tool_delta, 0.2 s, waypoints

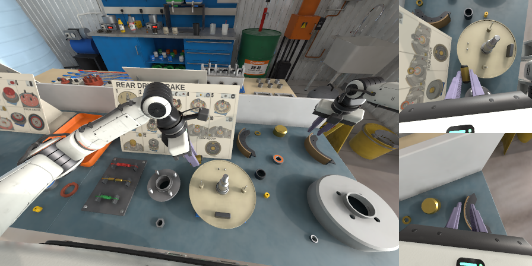R 546 451 435, 17 96 23, 81 0 -59, 26. L -18 409 254, 27 96 4, 17 0 -99, 23. Base. Head 6 47. Camera 534, 0 73 68, 100 0 0

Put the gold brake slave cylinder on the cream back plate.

R500500500500500500500 L549509517497501514477 B500500500
